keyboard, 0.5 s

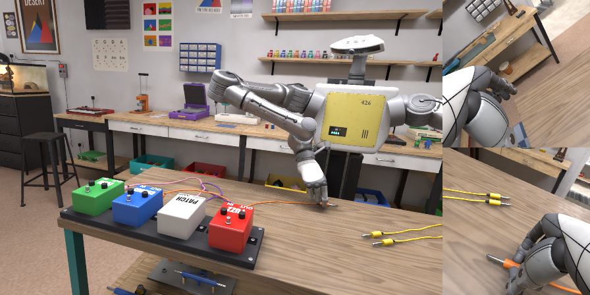R 350 374 738, 31 95 -5, -15 -1 -99, 0, tips 18 40 123, 19 62 124, 7 48 68, -11 47 60. L 769 95 507, 0 100 0, 32 0 95, 104, tips 9 10 133, 25 -112 135, 6 -113 135, -11 -113 131. Base. Camera 382, 1 26 96, 100 -5 0

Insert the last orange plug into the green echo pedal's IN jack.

R> r7 thumb 1 1 -1 index 0 -2 -1
